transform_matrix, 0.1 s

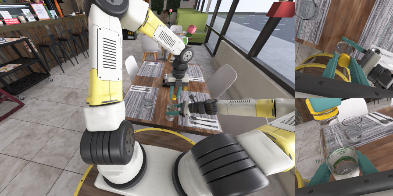R 492 -30 87, 18 87 -47, 98 -20 0, 59. L 488 -45 219, 0 0 -100, 13 -99 0, 30. Camera -53 15 660, 74 15 -66, 20 -98 0
right matrix: 0.089 0.980 0.176 0.492 0.461 -0.197 0.865 -0.030 0.883 0.004 -0.469 0.087; gripper: 0.059
left matrix: 0.991 0.131 0.003 0.488 0.131 -0.991 -0.004 -0.045 0.002 0.005 -1.000 0.219; gripper: 0.030

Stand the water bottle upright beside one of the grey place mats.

right matrix: 0.087 0.982 0.169 0.493 0.461 -0.190 0.867 -0.030 0.883 0.002 -0.469 0.086; gripper: 0.099
left matrix: 0.992 0.123 0.000 0.488 0.123 -0.992 -0.001 -0.045 0.000 0.001 -1.000 0.218; gripper: 0.056
